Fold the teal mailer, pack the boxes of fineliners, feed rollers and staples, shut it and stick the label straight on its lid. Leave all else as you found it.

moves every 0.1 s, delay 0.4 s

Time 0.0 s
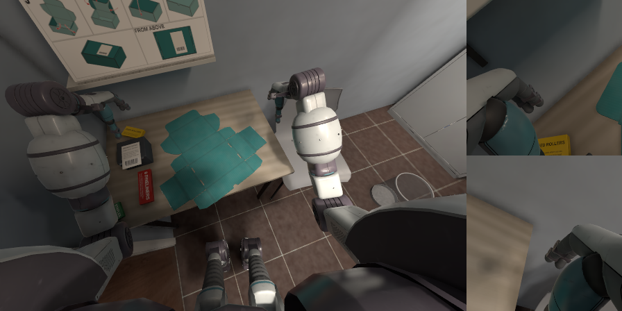C564 R552637383500600500489500599119t521486652i530630654m506630655e590640266 L390622351499600500511500401119t521513652i530370654m506370654e404639240 E494564

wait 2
B498497502
B496493504
B493490506
B491487508
B489483510
B488480512
B486477514
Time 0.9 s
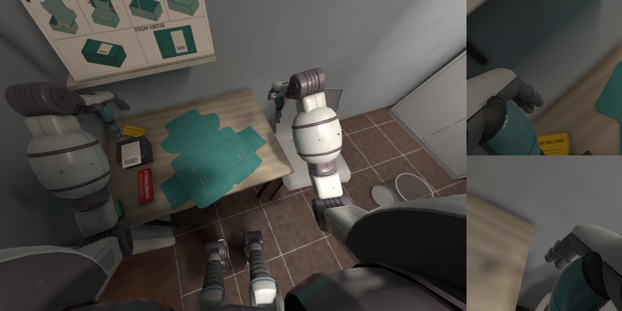C564 R552637383500600500489500599119t521486652i530630654m506630655e590640266 L390622351499600500511500401119t521513652i530370654m506370654e404639240 E494564

B485475516
B483472518
B481470519
B479467520
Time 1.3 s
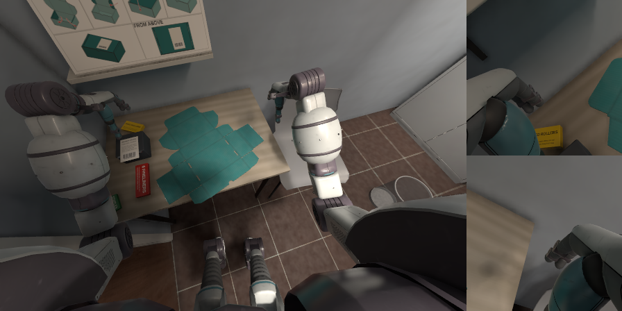C564 R552637383500600500489500599119t521486652i530630654m506630655e589640266 L390622351499600500511500401119t521513652i530370654m506370654e403639241 E494564

B478465521
B477463522
B477462524
B476460525
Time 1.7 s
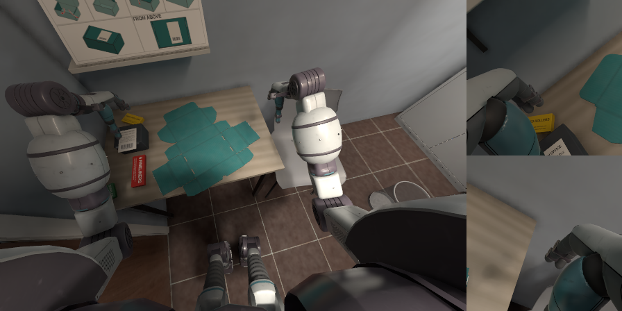C564 R552637383500600500489500599119t521486652i530630654m506630655e589640266 L390622351499600500511500401119t521513652i530370654m506370654e403639241 E494564

B475459525
B474458525
B474458526
B474457527
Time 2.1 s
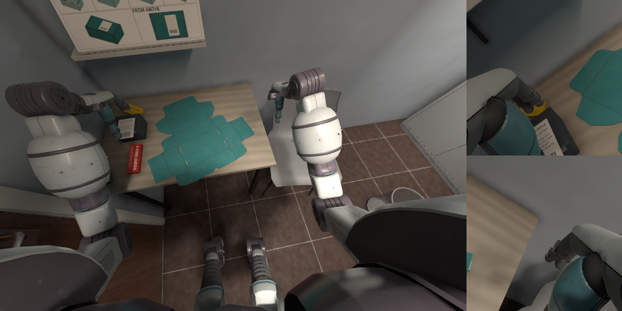C564 R552637383500600500489500599119t521486652i530630654m506630655e590640266 L390622351499600500511500401119t521513652i530370654m506370654e404639240 E494564

B474457526
B474457526
B474458526
B475459525
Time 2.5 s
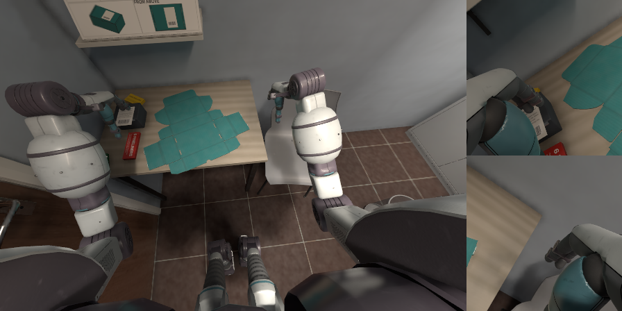C564 R552637383500600500489500599119t521486652i530630654m506630655e588640266 L390622351499600500511500401119t521513652i530370654m506370654e402639242 E494564

B475460524
B476461524
B477463523
B479465522
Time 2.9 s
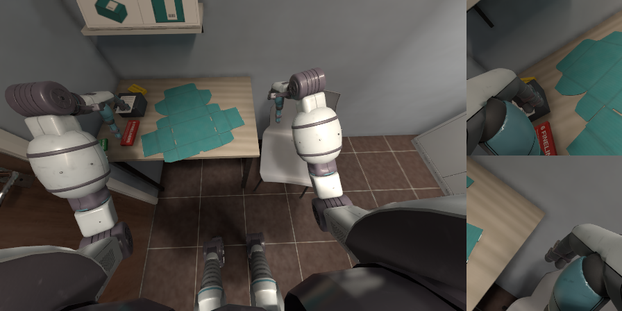C564 R552637383500600500489500599119t521486652i530630654m506630655e588640266 L390622351499600500511500401119t521513652i530370654m506370654e402639242 E494564

B480467520
B481469519
B482471518
B483474516
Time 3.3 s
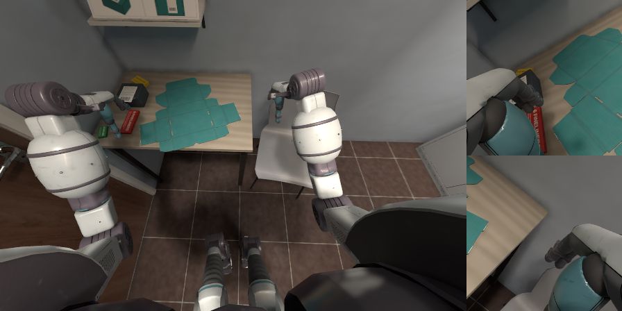C564 R552637383500600500489500599119t521486652i530630654m506630655e588640266 L390622351499600500511500401119t521513652i530370654m506370654e402639242 E494564

B485477514
B487480512
B489483511
B491486509
